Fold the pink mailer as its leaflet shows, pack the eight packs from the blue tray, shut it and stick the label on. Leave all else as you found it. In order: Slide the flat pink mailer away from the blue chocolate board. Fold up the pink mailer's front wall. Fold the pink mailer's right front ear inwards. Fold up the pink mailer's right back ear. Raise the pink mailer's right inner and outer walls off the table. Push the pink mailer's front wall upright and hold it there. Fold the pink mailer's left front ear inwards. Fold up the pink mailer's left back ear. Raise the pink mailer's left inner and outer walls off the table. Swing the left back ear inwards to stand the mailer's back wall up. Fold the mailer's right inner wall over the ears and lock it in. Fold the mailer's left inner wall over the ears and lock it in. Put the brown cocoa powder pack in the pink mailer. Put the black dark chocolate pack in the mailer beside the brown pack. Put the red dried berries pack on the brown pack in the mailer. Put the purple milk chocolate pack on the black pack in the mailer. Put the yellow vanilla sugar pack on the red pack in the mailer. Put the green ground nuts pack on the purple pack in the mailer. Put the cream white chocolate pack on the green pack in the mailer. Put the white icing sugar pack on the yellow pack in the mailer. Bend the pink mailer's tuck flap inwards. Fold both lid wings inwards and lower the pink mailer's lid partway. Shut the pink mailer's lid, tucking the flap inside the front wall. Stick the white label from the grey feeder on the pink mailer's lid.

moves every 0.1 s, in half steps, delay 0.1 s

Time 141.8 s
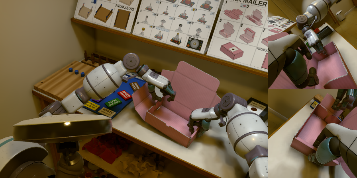C536 R575748508496600503419495558000t522549653i524577654m509555581e603702383 L540720537536593494418534547017t524468633i525416635m508446592e409730520

R498504504494500495500
R498504504495500493500
R498504504493500492500
R496504503493500492500
R496504503495500493500t500505499
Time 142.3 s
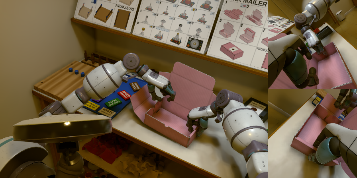C536 R575748509503600498419503558000t521550653i524578654m509555581e602700386 L540720537536593494418534547017t524468633i525416635m509446592e409730520

hold
hold
hold
hold
hold
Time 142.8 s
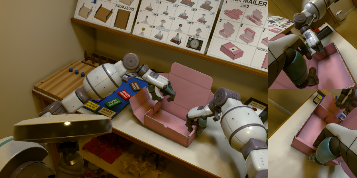C536 R575747509505600497419506558000t521550654i523578654m509555582e602698388 L540720537536593494418534547017t524468633i525416635m509446592e409730520

Lt501503504i499495506
Lt501515515i497481516
Lt501526520i497465518
Lt500538513i498467510
Lt498528504i500477500
